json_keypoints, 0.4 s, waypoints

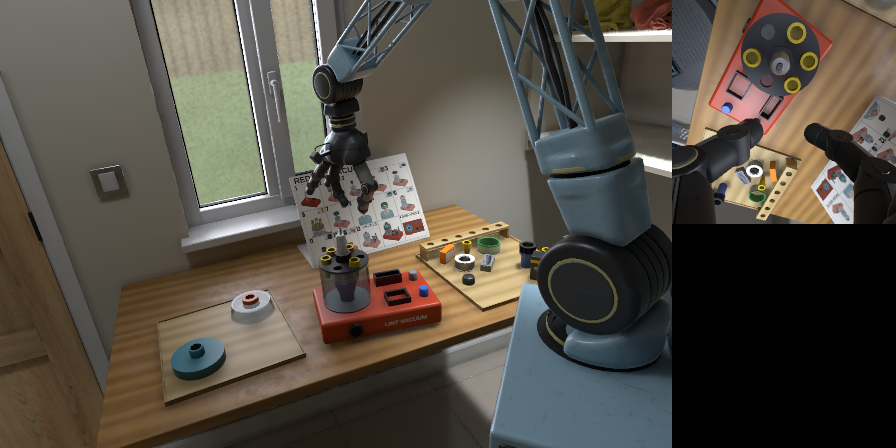R 570 -271 309, -1 -4 -100, 92 -39 1, 40, tips 0 -33 176, 30 125 157, 0 31 178, -30 125 157. Base. Camera 119 649 699, 44 -80 -40, -89 -44 -10
{"arm": {"points": [571.5, -265.4, 429.1, 542.7, -259.0, 309.0, 598.1, -282.4, 309.5], "thumb": [0.0, -32.9, 175.7], "index": [30.3, 124.7, 156.8], "middle": [0.0, 30.6, 177.8], "ring": [-30.3, 124.5, 156.9]}, "base": [0.0, 0.0, 0.000]}

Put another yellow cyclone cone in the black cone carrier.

{"arm": {"points": [486.3, -389.1, 398.5, 458.3, -406.6, 279.3, 518.2, -401.9, 279.7], "thumb": [0.0, -32.4, 175.6], "index": [30.3, 124.8, 156.7], "middle": [0.0, 30.3, 177.8], "ring": [-30.3, 124.6, 156.8]}}
